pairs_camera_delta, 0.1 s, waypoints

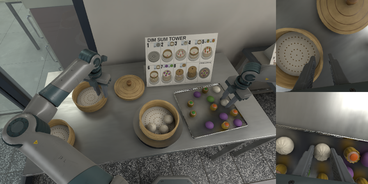R 512 59 907, 1 57 82, 26 79 -56, 42. L -197 11 855, 1 57 82, 95 25 -19, 34. Base. Camera 802, -1 -57 -82

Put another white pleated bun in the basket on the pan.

R: position x=+0 y=+0 z=-1 rotation rx=-0.1 ry=+0.0 rz=+0.0 grip=-2 | L: position x=+0 y=+0 z=+0 | base forward=+0 left=+0 turn_left=+0.0
